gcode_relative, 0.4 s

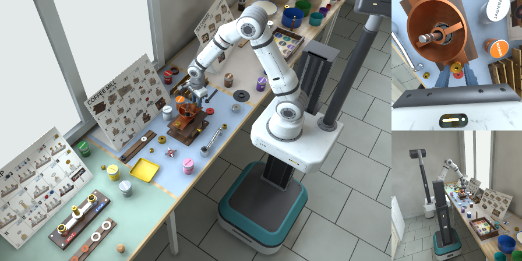R 149 -431 128, 0 0 -100, -29 -96 0, 31. Base. Camera 1116 265 1410, -50 -36 -78, -59 81 0

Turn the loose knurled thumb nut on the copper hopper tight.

G91 G1 X0.0 Y0.0 Z-5.1 A-0.3 B0.4 C11.9 S31.2
